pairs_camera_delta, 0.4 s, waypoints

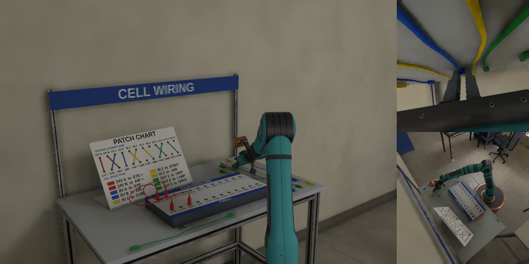R 209 185 2074, -46 42 78, -81 15 -56, 11. Camera 694, -2 -97 -24

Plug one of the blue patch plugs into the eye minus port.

position x=+9 y=-56 z=-27 rotation rx=-4.3 ry=-2.6 rz=-3.8 grip=-11
